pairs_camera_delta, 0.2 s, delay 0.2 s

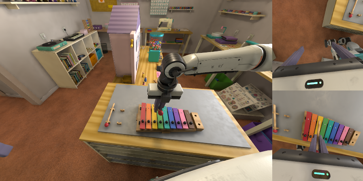R 111 99 471, -1 68 73, 100 2 -1, 10. L -416 171 227, 0 72 70, 97 -17 17, 128. Base. Head -14 44. Camera 540, 0 -72 -69

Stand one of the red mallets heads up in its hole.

R: position x=+89 y=-3 z=-19 rotation rx=-17.9 ry=-1.2 rz=-1.3 grip=-10 | L: position x=+0 y=+0 z=+0 rotation rx=+0.0 ry=-0.1 rz=+0.1
